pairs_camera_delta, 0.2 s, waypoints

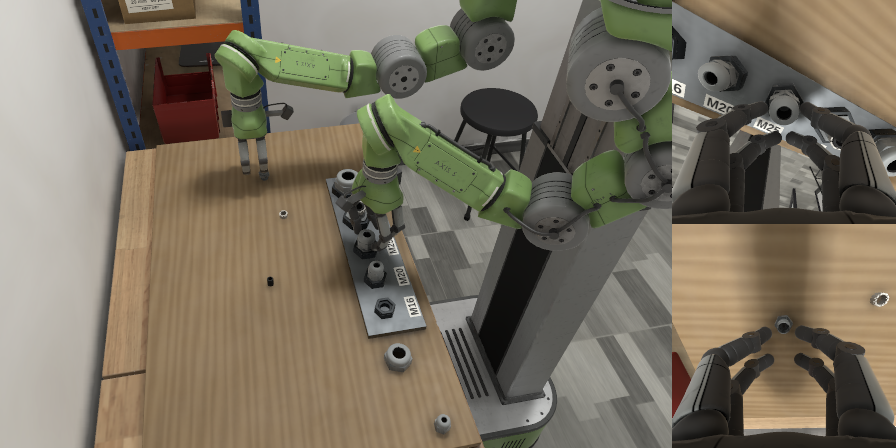R -178 -134 1193, -1 69 72, 18 71 -68, 25, tips 18 -21 147, 18 20 147, -18 20 147, -18 -20 147. L 73 16 1052, -1 69 73, -60 -58 54, 35, tips 19 25 147, 18 -26 147, -18 -10 142, -18 10 142. Base. Camera 832, 1 -69 -72

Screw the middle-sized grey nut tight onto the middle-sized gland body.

R: position x=-1 y=+0 z=+0 grip=-1 thumb thumb_x=+0 thumb_y=+0 thumb_z=+0 index index_x=+0 index_y=+1 index_z=+0 middle middle_x=+0 middle_y=+0 middle_z=+0 ring ring_x=+0 ring_y=+1 ring_z=+0 | L: position x=-12 y=-7 z=+4 rotation rx=+0.4 ry=-31.9 rz=-33.5 grip=+6 thumb thumb_x=+0 thumb_y=+3 thumb_z=+0 index index_x=+0 index_y=-3 index_z=+0 middle middle_x=+0 middle_y=-16 middle_z=+4 ring ring_x=+0 ring_y=+17 ring_z=+4 | base forward=-1 left=+0 turn_left=+0.0
